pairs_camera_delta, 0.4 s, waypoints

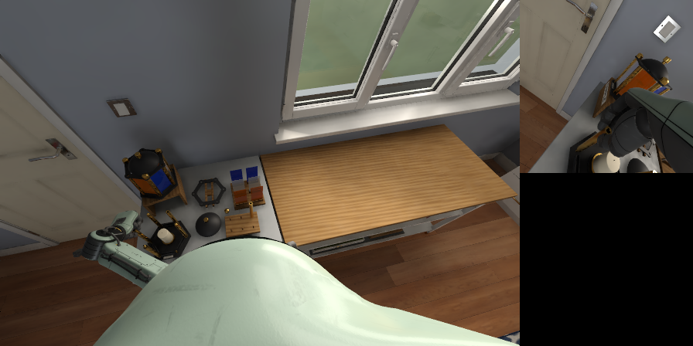R -523 243 883, 0 55 84, -22 -82 53, 6, tips 19 43 149, 31 67 150, 8 69 150, -14 52 67. Base. Camera 1787, 0 -57 -82

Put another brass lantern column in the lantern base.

position x=+0 y=+6 z=+8 rotation rx=+0.0 ry=-0.1 rz=+0.0 grip=-6 thumb thumb_x=+1 thumb_y=+14 thumb_z=-4 index index_x=-2 index_y=-8 index_z=-3 middle middle_x=+0 middle_y=-6 middle_z=-3 ring ring_x=+0 ring_y=+0 ring_z=+0 | base forward=+0 left=+0 turn_left=+0.0
